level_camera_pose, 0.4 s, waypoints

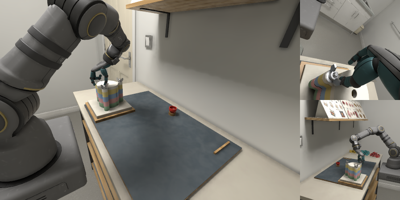R -230 232 618, 0 100 0, -100 0 -2, 22, tips 12 17 104, 12 67 105, 5 37 62. Base. Camera 409, 2 45 90, 100 -5 0
R442558404500600500400500498022t500500500i500500500m500500500 B500500500

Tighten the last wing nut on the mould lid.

R446558399500600500400500496030t500492500m500500499
